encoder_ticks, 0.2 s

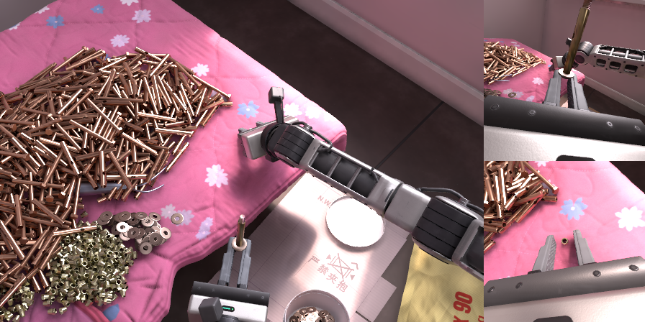R joints 47 19 -32 40 7 -38 39, 697 -359 16, 70 -26 -67, -34 -94 0, 30. L joints 22 15 -49 94 64 -10 -37, 489 -98 157, 57 -82 0, -82 -57 0, 12. Torso joints 26. Camera 238 197 972, 37 -42 -83, -72 -69 3
2588,2268,1689,2498,2130,1611,2496,30,2301,2213,1494,3121,2778,1931,1624,12,26

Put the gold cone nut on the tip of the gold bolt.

2588,2268,1692,2498,2130,1609,2501,0,2302,2214,1494,3121,2778,1931,1624,0,26
